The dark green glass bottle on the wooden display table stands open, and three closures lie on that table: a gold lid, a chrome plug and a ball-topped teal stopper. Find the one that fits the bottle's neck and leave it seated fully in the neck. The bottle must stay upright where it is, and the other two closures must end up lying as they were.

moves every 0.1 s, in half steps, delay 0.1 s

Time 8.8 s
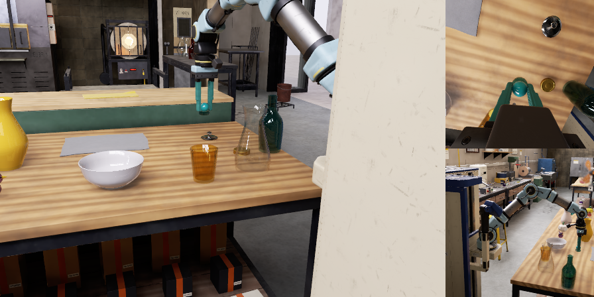C518 R484565562500600500589500545030e523469485

R573420515
R583432517
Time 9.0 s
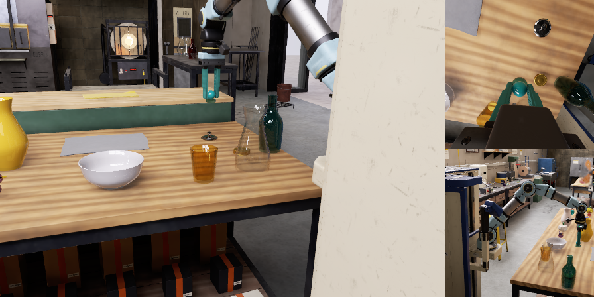C518 R491552563500600500589500545030e528465484

R590442519e539476495
R597456520
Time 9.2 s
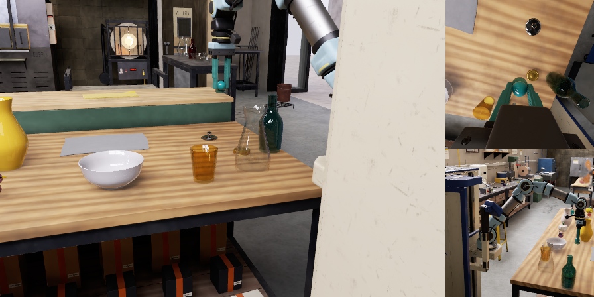C518 R500545565500600500589500545030e533462483

R603468522
R607476522
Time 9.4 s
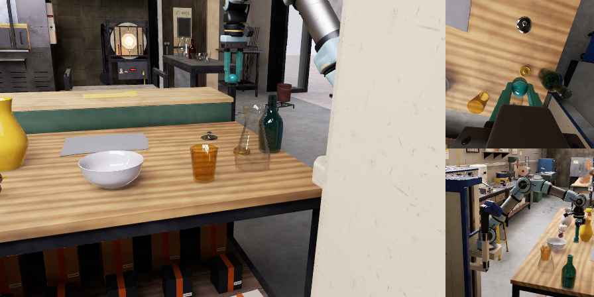C518 R510540567500600500589500545030e537459483

R607484522
R600494521
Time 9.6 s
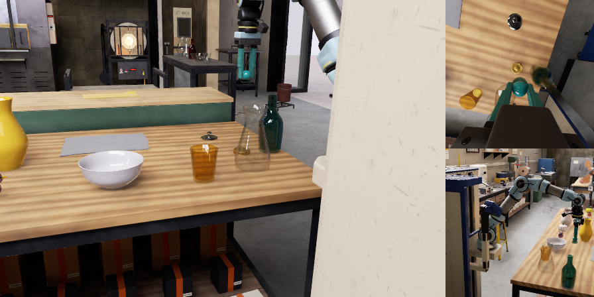C518 R522537569499600500589500545030e542458483

R588498518
R569500514
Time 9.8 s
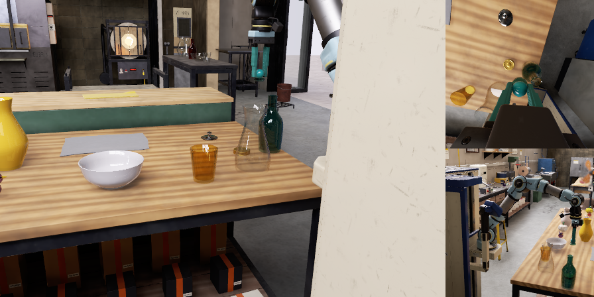C518 R533537572499600500589501545030e546457484

R550500511
R531502507
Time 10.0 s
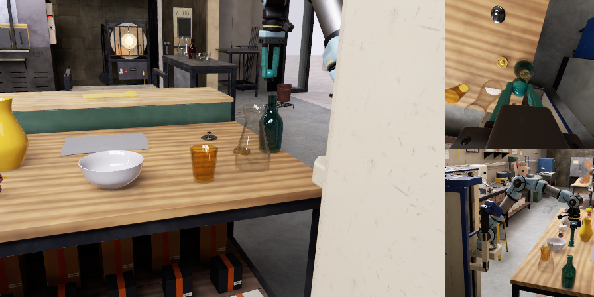C518 R540537573499600500589500545030e549456485

R513500501
hold
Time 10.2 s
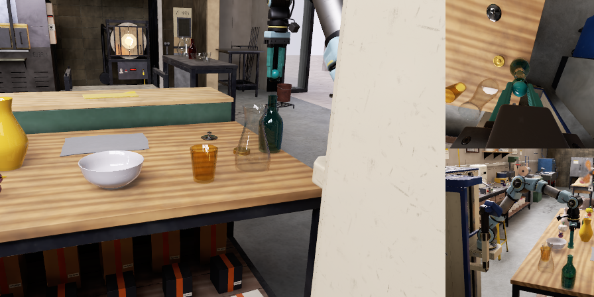C518 R544537574500600500589500545030e550456486

hold
hold
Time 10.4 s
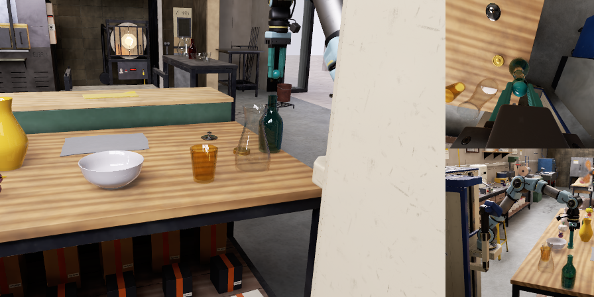C518 R544537574500600500589500545030e550456486

R498516501
R494534502
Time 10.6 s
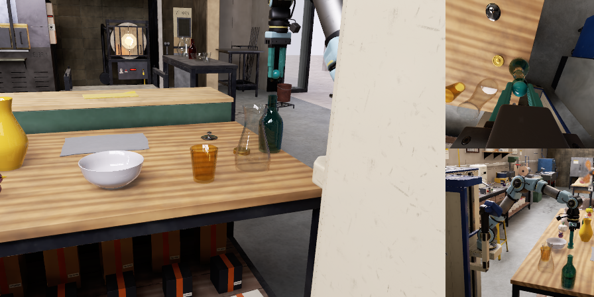C518 R544537574500600500589500545030e550456486

R494542502
R496538502
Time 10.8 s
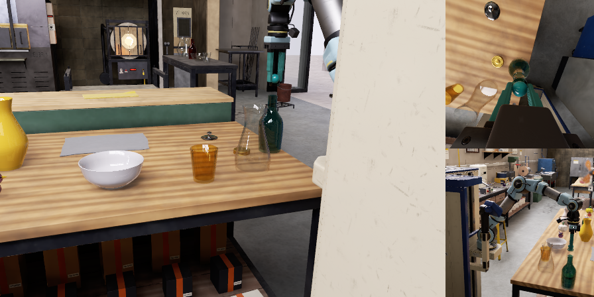C518 R544541574500600500589500545030e549457487

R498532501
R500524500
